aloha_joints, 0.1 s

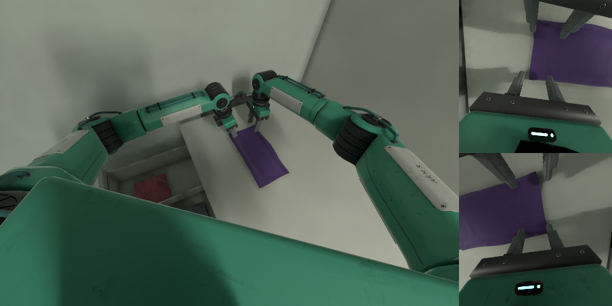R joints 71 -2 -87 44 82 -80 -80, 687 53 845, -12 8 -99, 81 59 -5, 46. L joints 52 33 -66 90 60 -75 -4, 634 136 846, 15 -22 -96, -80 -60 2, 47. Torso joints 704. Base. Head 14 57. Camera 125 18 1481, 52 13 -84, 24 -97 0
[0.907, 0.578, -1.155, 1.566, 1.056, -1.307, -0.061, 0.43, 1.234, -0.034, -1.520, 0.771, 1.428, -1.395, -1.401, 0.42, 0.704, 0.000, 0.000, 0.000, 0.247, 0.998]

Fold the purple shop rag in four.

[0.891, 0.574, -1.141, 1.558, 1.050, -1.299, -0.001, 0.40, 1.235, -0.129, -1.515, 0.601, 1.425, -1.380, -1.553, 0.42, 0.704, 0.000, 0.000, 0.000, 0.246, 0.997]
